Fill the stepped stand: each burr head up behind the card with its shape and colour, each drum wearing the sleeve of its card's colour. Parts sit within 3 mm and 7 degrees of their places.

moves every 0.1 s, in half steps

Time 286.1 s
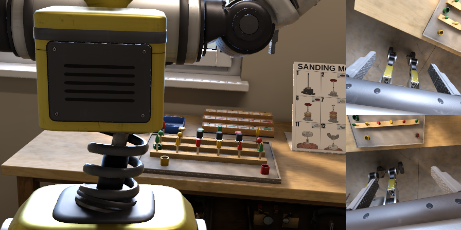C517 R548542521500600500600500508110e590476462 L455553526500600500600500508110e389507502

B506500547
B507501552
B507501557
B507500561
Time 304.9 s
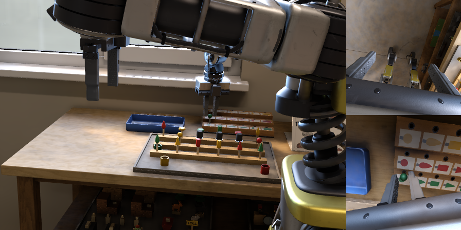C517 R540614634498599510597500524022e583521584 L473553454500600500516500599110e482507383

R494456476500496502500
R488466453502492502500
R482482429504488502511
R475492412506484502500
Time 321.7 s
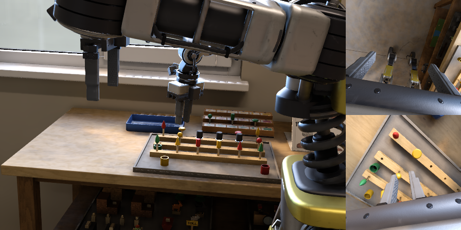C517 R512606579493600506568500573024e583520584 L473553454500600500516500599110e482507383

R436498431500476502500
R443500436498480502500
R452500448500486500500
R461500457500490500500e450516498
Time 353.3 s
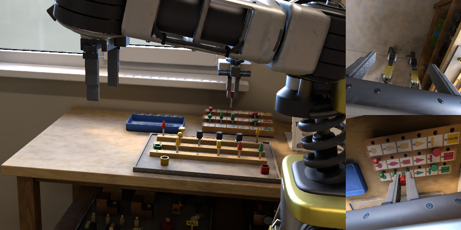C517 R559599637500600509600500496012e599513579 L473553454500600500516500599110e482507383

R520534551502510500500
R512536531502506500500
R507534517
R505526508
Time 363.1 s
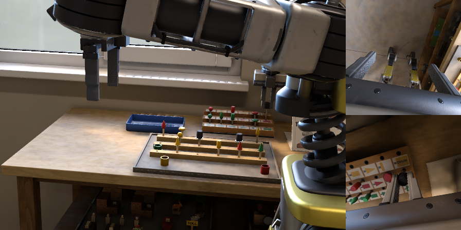C517 R591607640501600509599501484018e608516575 L473553454500600500516500599110e482507383

R500512500
R500510502
R500510500
R500512500
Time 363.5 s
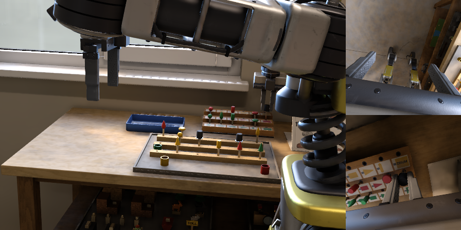C517 R591609640501600509599501484018e607517575 L473553454500600500516500599110e482507383

R500512500
R500510500
R500510500
R500508500
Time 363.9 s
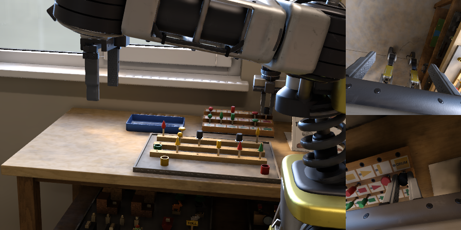C517 R591612640501600509599501484018e606518576 L473553454500600500516500599110e482507383

hold
hold
R500500498500500500510
R500500500500500500507
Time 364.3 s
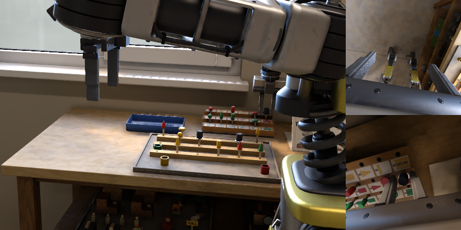C517 R591612640501600509599501484027e606518576 L473553454500600500516500599110e482507383

hold
R500494500
R500484500
R498470496
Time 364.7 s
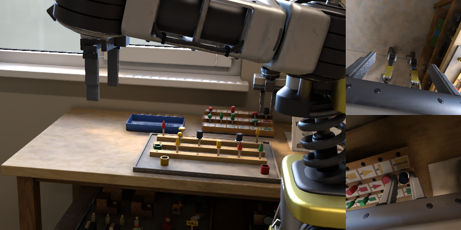C517 R591610640501600509599501484025e607518576 L473553454500600500516500599110e482507383

R490456495500498500500
R471458486502494500500
R448474476502490500500e511482491
R427488466502484500500
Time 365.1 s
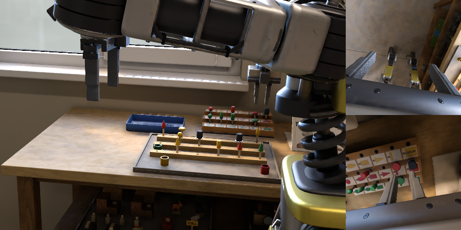C517 R583603636501599511600501490025e610512574 L473553454500600500516500599110e482507383

R411496459502480500500
R404498453502476500500
R402500453502472500500
R402500455504470500500
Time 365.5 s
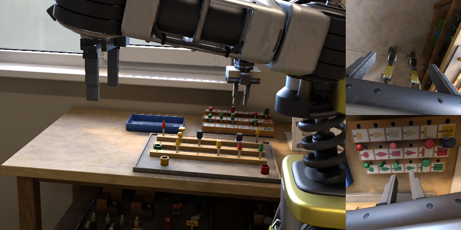C517 R562602626499599513600500510025e607510575 L473553454500600500516500599110e482507383

R402500455504468502500e477510514
R402500453502468502500e477516514
R400500454502468502500
R402502453504468502500
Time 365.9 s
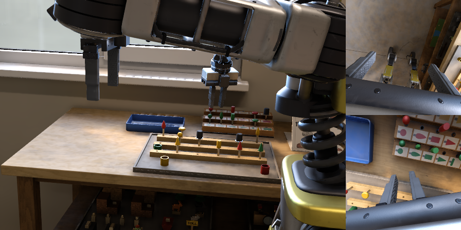C517 R540602616495599515594500534025e601512579 L473553454500600500516500599110e482507383

R402500453504468502500
R404500453502470502500
R404500453502472502500
R406500457502476502500
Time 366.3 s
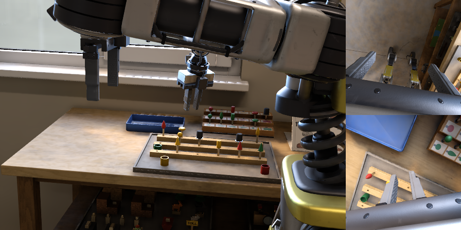C517 R522602607490598515586500552025e590517583 L473553454500600500516500599110e482507383

R413500459502480502500
R425502464502484502500
R437506469502488502500
R450510478500492500500
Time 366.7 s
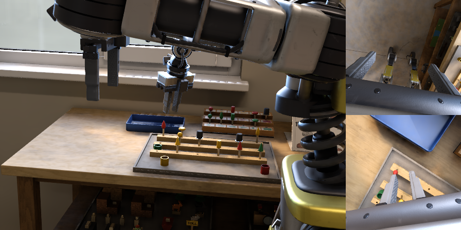C517 R505603599488598515578500562025e578522585 L473553454500600500516500599110e482507383

R463516483500496500500
R479518490
R494516496
hold
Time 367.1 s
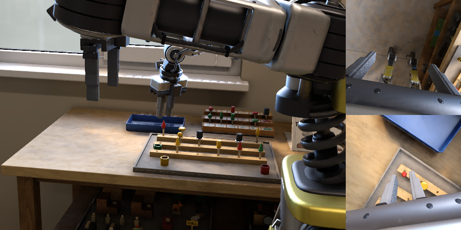C517 R499606596487598515577500564025e573525585 L473553454500600500516500599110e482507383

R500502500
hold
hold
R502516500
R502532500
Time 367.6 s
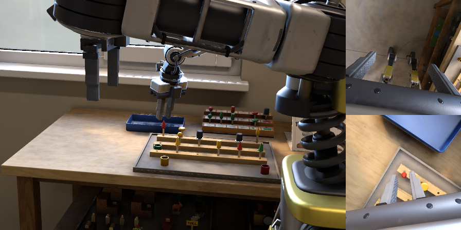C517 R500609596487598515577500564025e573525585 L473553454500600500516500599110e482507383

R500540500
R500538500
R500528500
R500516500
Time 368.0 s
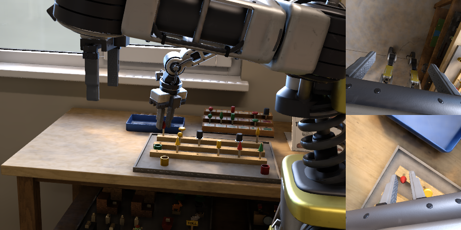C517 R500615596487598515577500563025e570527585 L473553454500600500516500599110e482507383

R500508498
hold
hold
R500500500500500500482
hold
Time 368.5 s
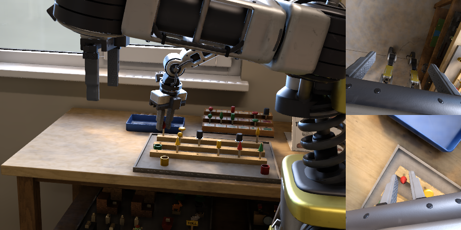C517 R500616596487598515577500564012e570528585 L473553454500600500516500599110e482507383

hold
hold
R500500500500500500496
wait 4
R500490500
R500480500
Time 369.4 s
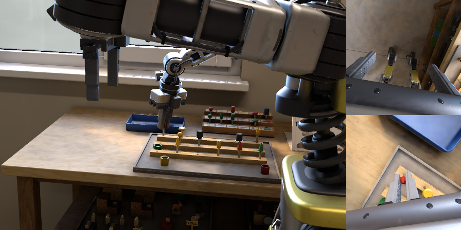C517 R499615596487598515577500564011e570527585 L473553454500600500516500599110e482507383

R502462502
R504446506500502500500
R519440519500508500500
R537448533500514500500
